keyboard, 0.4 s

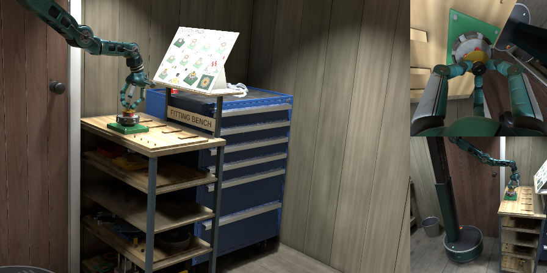R -316 425 2247, -25 96 -14, -83 -29 -47, 29, tips 0 -22 153, 20 12 153, -20 12 153. Base. Camera 1395, 1 24 97, 100 -6 0

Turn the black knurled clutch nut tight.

> s1 e49 x19 thumb 0 12 -8 index -15 -9 -10 middle 14 -8 -11
